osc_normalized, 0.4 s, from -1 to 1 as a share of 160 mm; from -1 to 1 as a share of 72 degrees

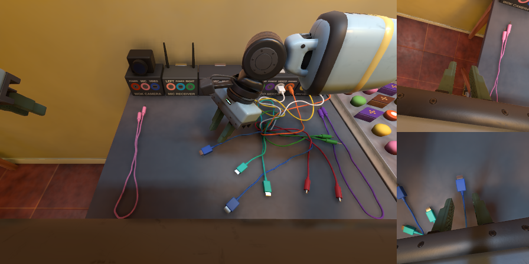R 437 -52 77, -16 30 -94, 89 46 0, 34. L 419 349 186, 35 0 -94, 1 -100 0, 25. Base. Head 0 55. Camera 193 1 430, 57 0 -82, 0 -100 0

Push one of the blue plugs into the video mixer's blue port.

[-0.016, 0.031, -0.048, -0.003, 0.000, 0.007, 0.39, 0.000, 0.000, 0.000, 0.000, 0.000, 0.000, 0.54, 0.000, 0.000, 0.000, 0.000, 0.000]
